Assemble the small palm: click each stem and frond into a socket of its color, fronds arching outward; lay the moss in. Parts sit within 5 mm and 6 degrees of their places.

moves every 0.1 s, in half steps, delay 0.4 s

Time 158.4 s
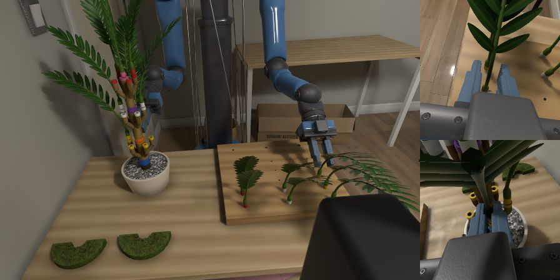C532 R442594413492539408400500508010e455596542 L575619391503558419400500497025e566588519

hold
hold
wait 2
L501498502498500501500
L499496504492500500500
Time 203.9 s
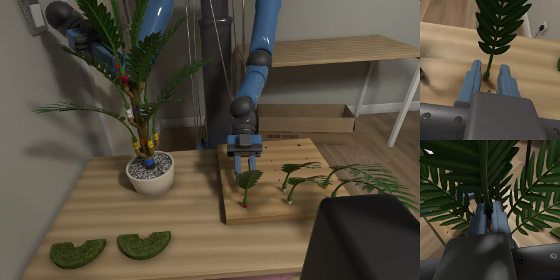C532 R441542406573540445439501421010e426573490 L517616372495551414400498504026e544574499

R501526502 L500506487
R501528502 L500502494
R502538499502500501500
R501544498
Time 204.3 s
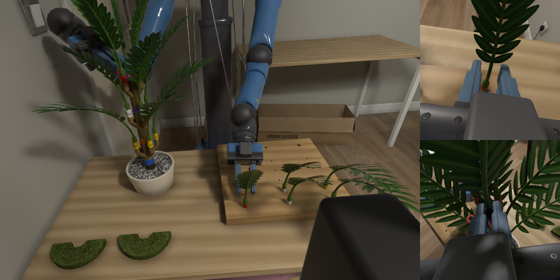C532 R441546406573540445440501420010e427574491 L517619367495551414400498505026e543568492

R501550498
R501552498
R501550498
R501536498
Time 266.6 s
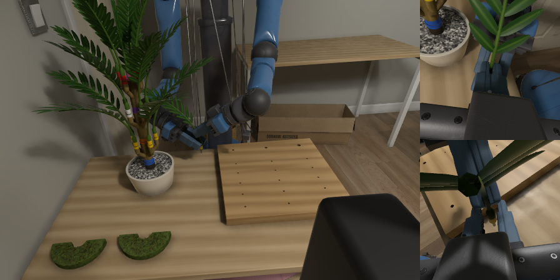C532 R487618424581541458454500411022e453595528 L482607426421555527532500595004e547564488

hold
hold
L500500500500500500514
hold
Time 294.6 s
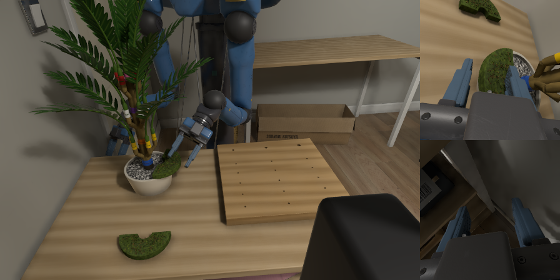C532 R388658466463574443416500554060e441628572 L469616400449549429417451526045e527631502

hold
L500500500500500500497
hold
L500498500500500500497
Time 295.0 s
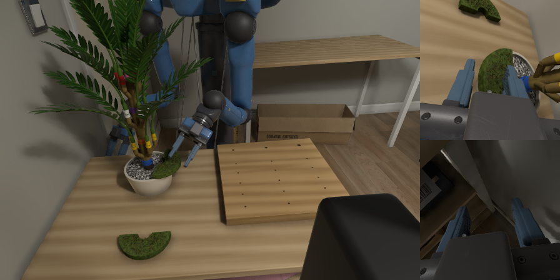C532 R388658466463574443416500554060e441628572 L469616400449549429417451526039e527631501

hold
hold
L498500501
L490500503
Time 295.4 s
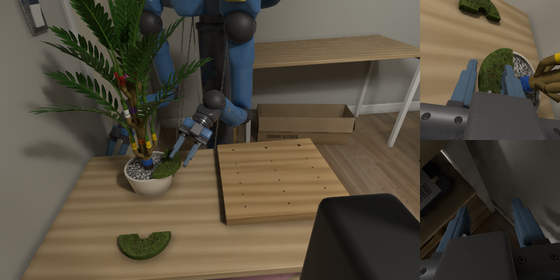C532 R388658466464574443416500554060e441628572 L469616400449549429417451526033e527631502

L483500505501500502500
L478498505
L478498505501500502500
L478500505501500504500
L480500504501500504500
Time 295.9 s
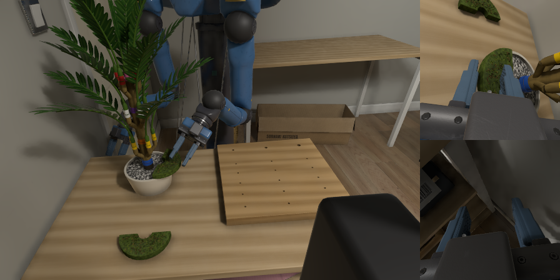C532 R388658466463574443416500554060e441628572 L468616400449549429417451526033e527631501

L480500504501500504500
L482500503501500504500
L490500503
L498498501501500502500
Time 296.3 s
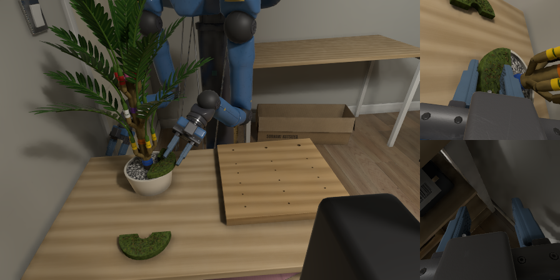C532 R388658466464574443416500554060e441628572 L463616401448548430418450526033e527631500

L500498500
hold
L501500502
L507500504
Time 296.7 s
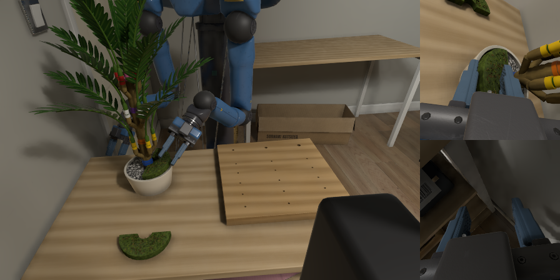C532 R388658466464574443416500554060e441628572 L460616402447548430419447525033e527631499

L516500510500502500500
L514500525
L506500540
L496500541
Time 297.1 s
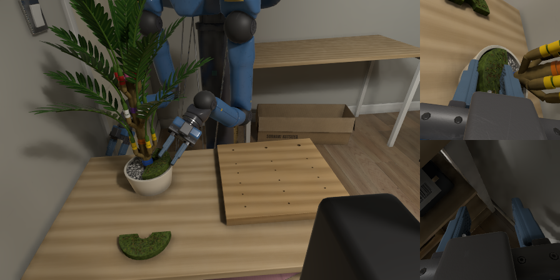C532 R388658466464574443416500554060e441628572 L460615402447548430419447525033e527631499

L488498535
L483500520
L483500505
L487500498
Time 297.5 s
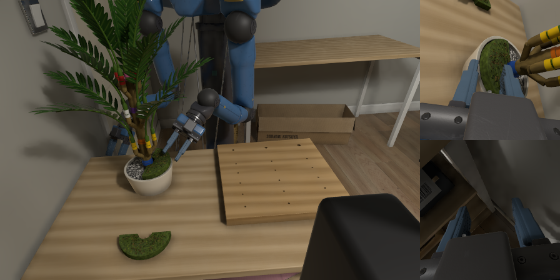C532 R388658466464574443416500554060e441628572 L462616408446548430419447526033e530630505

L491500497
L493500496
hold
hold
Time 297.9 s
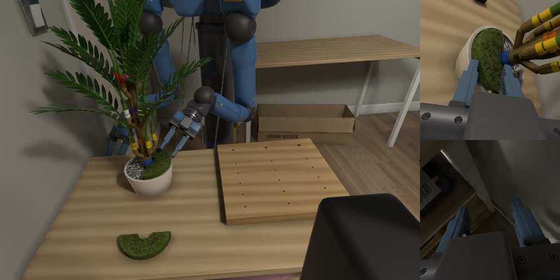C532 R388658466463574443416500554060e441628572 L459616412446548430419447526033e532630506

hold
R511480497500504500500 L510488514
R527456492500508500500 L518476524
R538434488500510500500 L518478519
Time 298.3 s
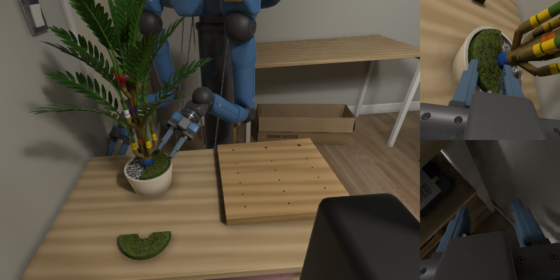C532 R388658466464574443416500554060e441628572 L457616411446548430419447526033e531630504

R542430487502510499500 L513486509499500498500
R527456492502508499500 L507494502
R508484498
R500498500
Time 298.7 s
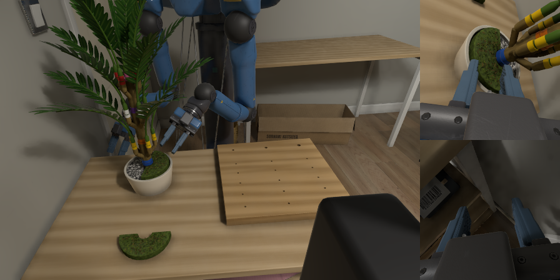C532 R392652465461574445418500557060e439628572 L460612414446548430419447526033e532630506

hold
hold
hold
R510484497500502500500 L512502478497500490527
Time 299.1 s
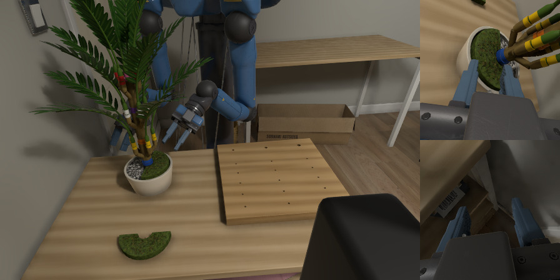C532 R397643464459574447421500561060e435629568 L461611415447548430419448526033e533630506

R521464494500504500500 L525504453494500481500
R531448491500508500500 L539506428492498473500
R536438489499510498500 L548508410493498469500
R538434486501510498500 L552508403492498467500
R536438489502510499500 L554508402492498467500
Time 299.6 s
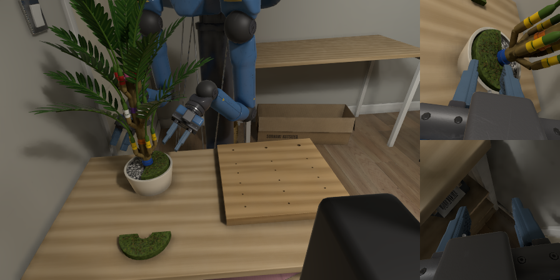C532 R397642464459574447421500562060e434629567 L462612413448549430417450527033e532630505

R531450491500508500500 L554506402492496467500
R521464494500506500500 L552504409493496469500
R510480497 L539504430494498473500
L525504453495498478500
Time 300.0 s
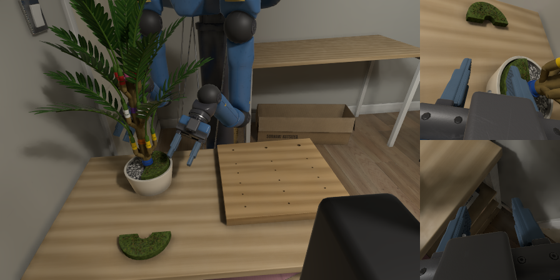C532 R405629461456575450425500567060e431631556 L472613394460555426408471528059e523631493

L514500477497498489500
hold
hold
hold
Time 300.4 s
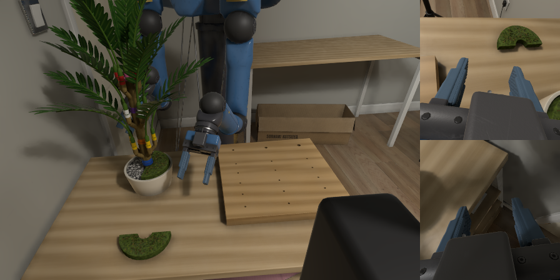C532 R410621460453575452429500570060e432631547 L482615375474558423404494528060e519629480

B500500501
B500499507
B501496518
B502493531
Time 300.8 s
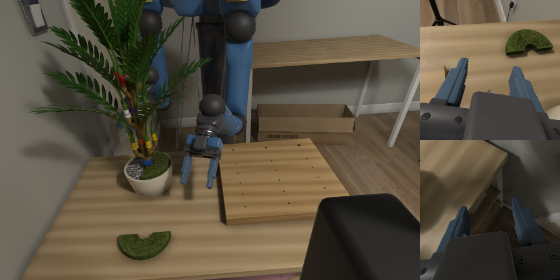C532 R410621460454575452429500570060e432631547 L484615372478559422404500527060e518629478

B503491543
B504489554
B504487562
B505485568
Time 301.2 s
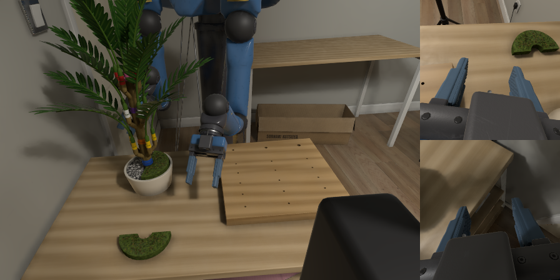C532 R412621457455575451426500567060e431631546 L490615372481558421403500523060e519629479

B505485572
B505485574
B505485574
B506485571
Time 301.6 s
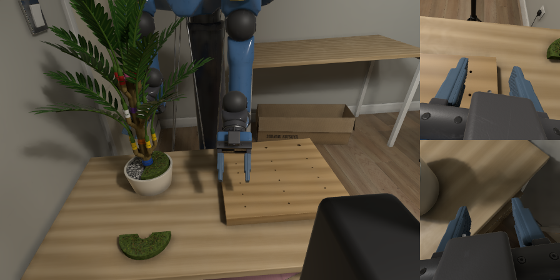C532 R422621446464575444416500554060e426631537 L513615376495559419400500506060e524629485

B505486565
B504488557
B503491548
B503493537
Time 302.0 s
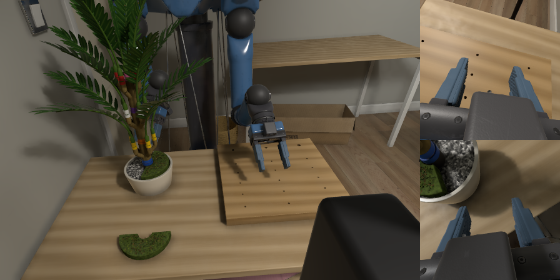C532 R438621435478575437406500533060e421631525 L542615387513558420401500484060e528629496

B501495525
B500497512
hold
hold
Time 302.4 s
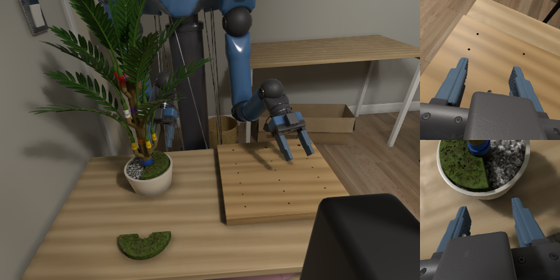C532 R451621429489575434401500517060e419631514 L562615399526558423405500468060e530629505

hold
R487520506508494500500
R469540514516488497500
R446550516520484498500
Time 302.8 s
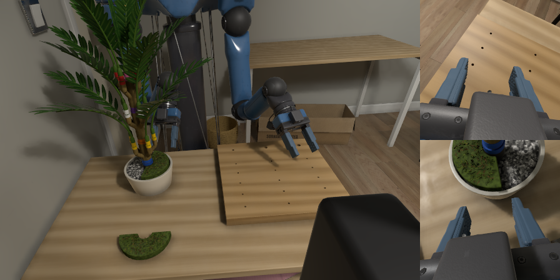C532 R453621428491575434401500514060e419631511 L565615402529558424406500465060e530629507

R429550513523478499500
R415536501519474500500
R409518488515474502500
R408498472509474501500
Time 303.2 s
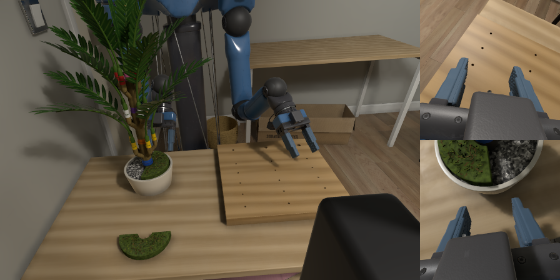C532 R449627430496580440400500508060e416631514 L565615402529559424406500465060e530629507

R414480457502474501500
R426466441496474501500
R439460429494474500500
R458458417491472499500
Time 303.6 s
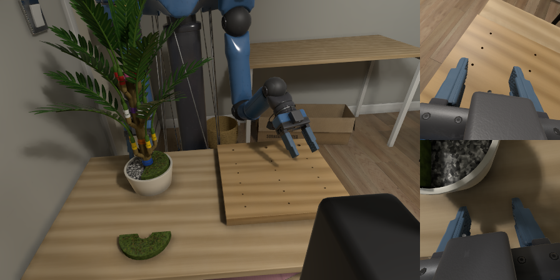C532 R430634429506587451401500488060e415631521 L565615402529558424406500465060e530629507

R476460409491472499500
R498468404493470498500
R518476400493470496500
R530484401493470496500
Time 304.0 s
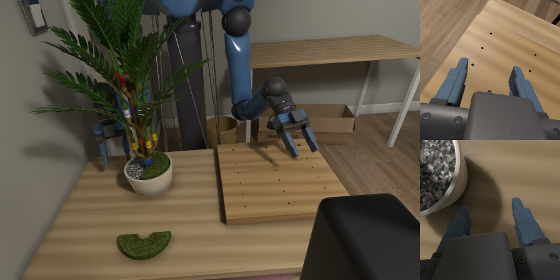C532 R415626415517586451405500468060e416631504 L565615402529558424406500465060e530629507

R539490402493468496500
R546494404493468496500
R549498408494468495500
R548504412494466495500
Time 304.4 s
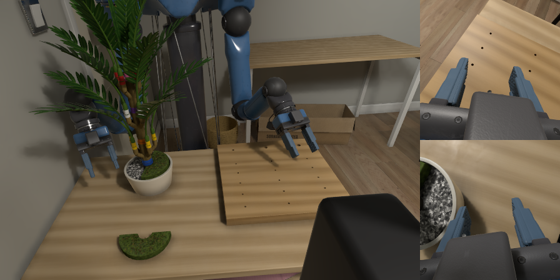C532 R415620394531582452415500447060e410625483 L565615402529558424407500465060e530629507

R548508416494464494500
R543510422494466494500
R537510428493466492500
R529512437495466491500
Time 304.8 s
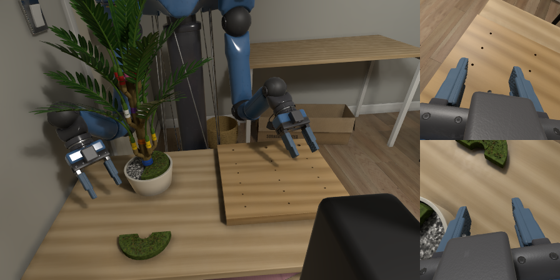C532 R425619373545579459432500427060e409617465 L565615402529558424407500465060e530629507

R521514446495468491500
R513512460496474493500
R507508475496482495500
R503504489
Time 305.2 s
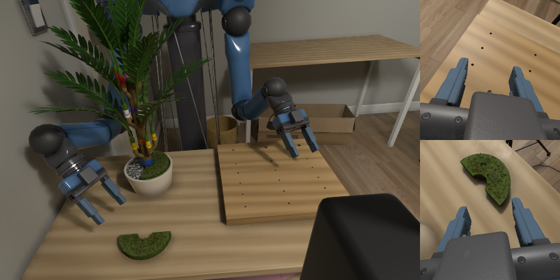C532 R433621356559574470454500411060e409605450 L565615402529558424407500465060e530629507

hold
hold
hold
R527510492498500492500
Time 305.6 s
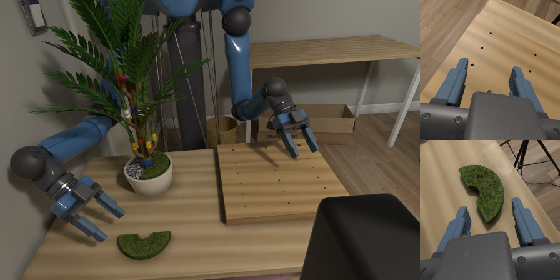C532 R436623348568570479470500404060e407592439 L565615402529558424407500465060e530629507

R551520482495500483500
R561524479494500479500
R559524480494500479500
R542526487495500485500
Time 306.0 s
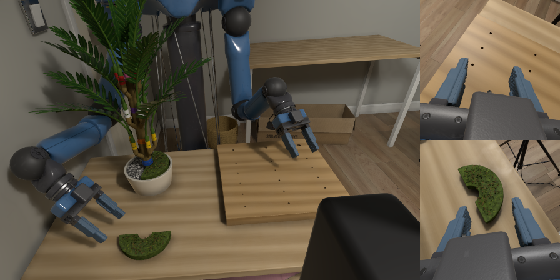C532 R436623348568570478470500405060e407592439 L565615402529558424406500465060e530629507

R519528494498500492500
R506528498
R502526499
R500514500
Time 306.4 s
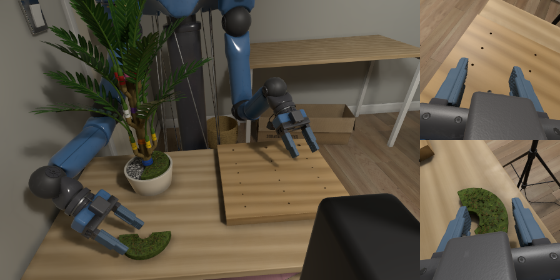C532 R449629343578558476471500404060e410590437 L565615402529559424407500465060e530629507

hold
hold
R500500500500500500497
R500500500499500498496
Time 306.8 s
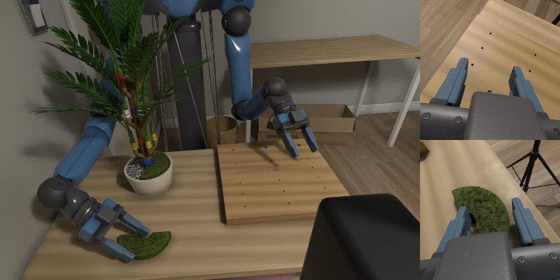C532 R451635343579556476471500404060e410587436 L565615402529558424407500465060e530629507

hold
R500500500500500500500
hold
R501498502500500500497
hold
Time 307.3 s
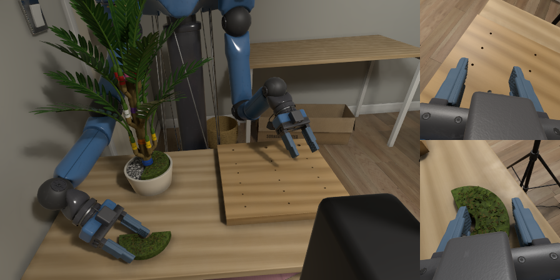C532 R451635343579556476471500404060e410587435 L565615402529558424407500465060e530629507

R500500500500500500497
hold
R500498500500500500497
hold
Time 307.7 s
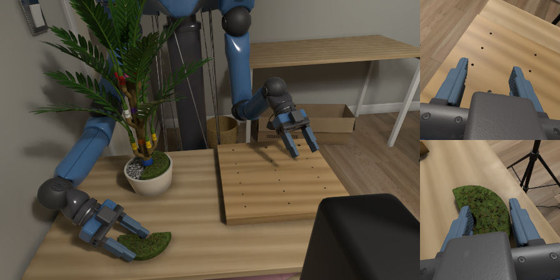C532 R451635343579556476471500404053e410587435 L565615402529558424407500465060e530629507

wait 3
R498482501
R499466502500502500500
R493464511500510500500
R484470524500518500500
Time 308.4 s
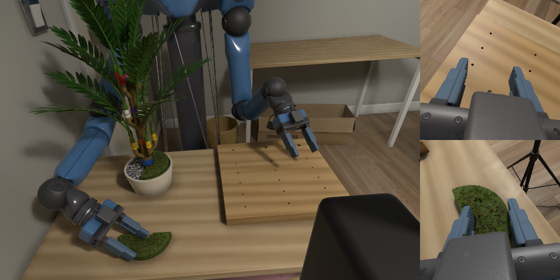C532 R451635343579556476471500404050e410587435 L565615402529558424407500465060e530629507

R477474534500524500500
R472476540500530500500
R468478545500534500500
R466478548499536498500
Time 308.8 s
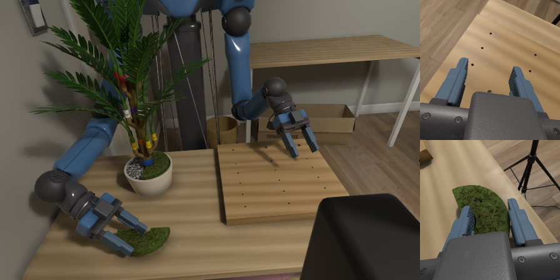C532 R450629344578556473468500405050e411592439 L565615402529559424407500465060e530629507

R465478548499536498500
R465478548499536498500
R465478550498536501500
R463480551500536500500
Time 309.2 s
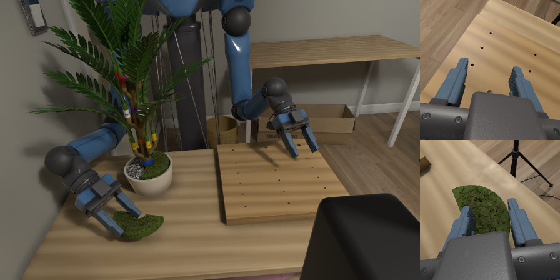C532 R444624352570557457447500415050e411610455 L565615402529558424406500465060e530629507

R463480551500536500500
R463480551500536500500
R465482550500536500500
R467484550500536500500
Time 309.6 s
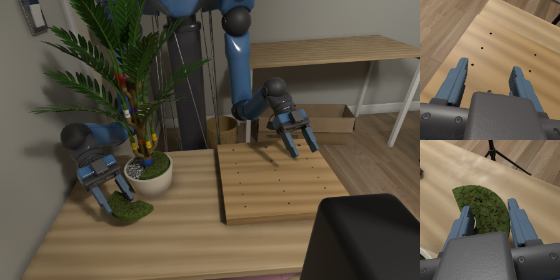C532 R436620363555556438426500433050e412621472 L565615402529558424406500465060e530629507

R470484551500536500500
R473486554500536500500
R475488556500538500500
R481490554500538500500
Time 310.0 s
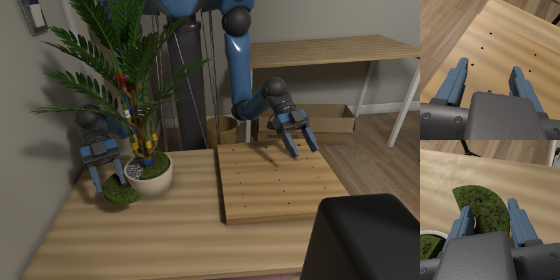C532 R428615375536556425410500457050e414626485 L565615402529558424406500465060e530629507

R485492553500536500500
R487494554500536500500
R494498554500536500500
R499500552500536500500
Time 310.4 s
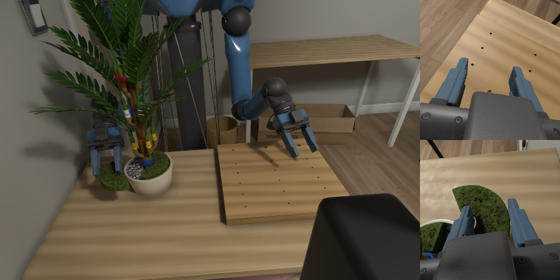C532 R421612387514556418401500484050e416630497 L565615402529558424407500465060e530629507

R505502551500538500500
R510502547500538500500
R515504543500536500500
R520506540500536500500
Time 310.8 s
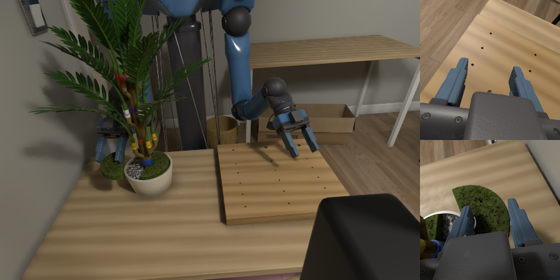C532 R419611399491556417401500512050e418631507 L565615402529558424407500465060e530629507

R522506531500530500500
R519504521500522500500
R510504512502512499500
R503502503502504499500
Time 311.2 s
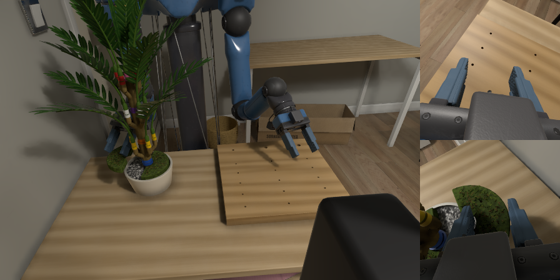C532 R421612410468555423408501539050e418631511 L565615402529558424407500465060e530629507

hold
hold
hold
R506504492
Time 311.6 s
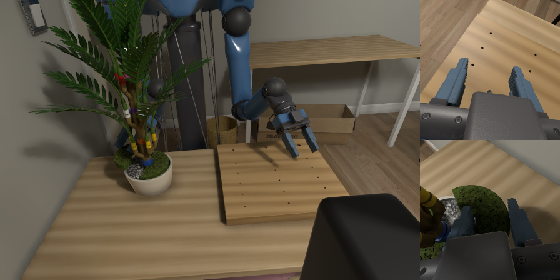C532 R425613415455556430416501554050e419631509 L565615402529558424407500465060e530629507

R510508484
R510508484501498498500
R509506487
R505504490
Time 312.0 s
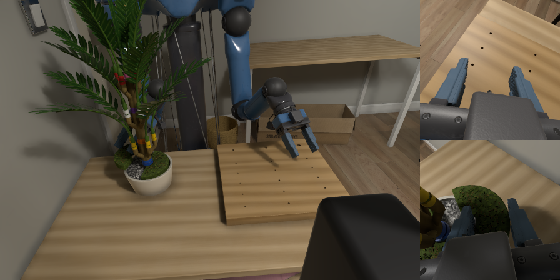C532 R425613415455556430416501554050e420631509 L565615402529558424407500465060e530629507

R503504495
R501506498
R502508499500500500508
R500506500
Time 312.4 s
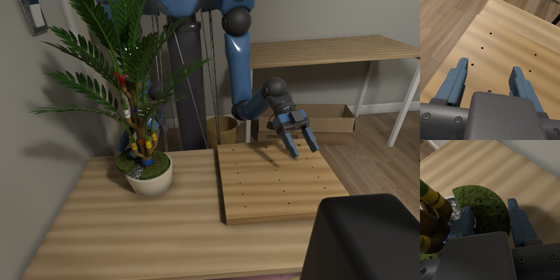C532 R427615411456557430416501554050e421631507 L565615402529558424407500465060e530629507

hold
hold
hold
hold
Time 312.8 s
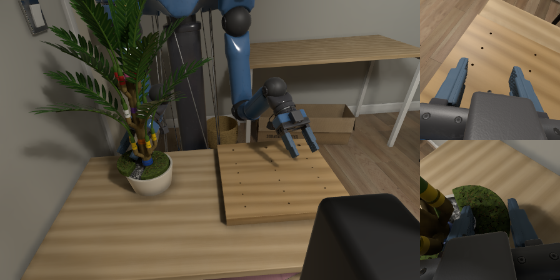C532 R427616411456557430416501554050e421631507 L565615402529558424407500465060e530629507

R501498502499500498500
R499496502493500492500
R497494503488500483500
R497492505485502479500
R497492505485500479500
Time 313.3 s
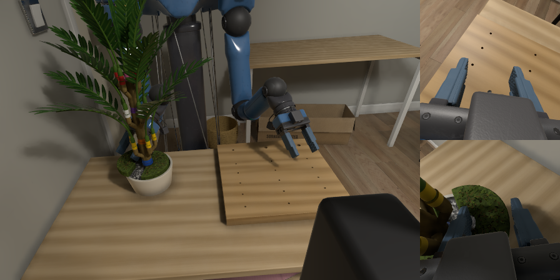C532 R427616411456557430416501554058e421631507 L565615402529558424407500465060e530629507

R496496501488492483500
R497498497490484488500
R496500495493482490500
R497498497494480487500
